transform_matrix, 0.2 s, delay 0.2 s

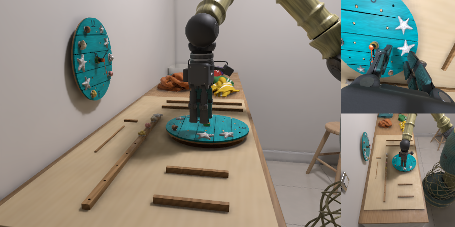R 642 -29 97, -1 1 -100, 41 91 0, 41. Base. Camera 775 708 317, -6 -96 -28, -100 6 -1
matrix: -0.912 0.410 -0.013 0.642 0.410 0.912 0.005 -0.029 0.014 -0.001 -1.000 0.097; gripper: 0.041
base: 0.000 0.000 0.000

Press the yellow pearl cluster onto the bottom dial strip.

matrix: -0.918 0.396 -0.003 0.747 0.396 0.918 0.003 -0.054 0.004 0.002 -1.000 0.095; gripper: 0.036
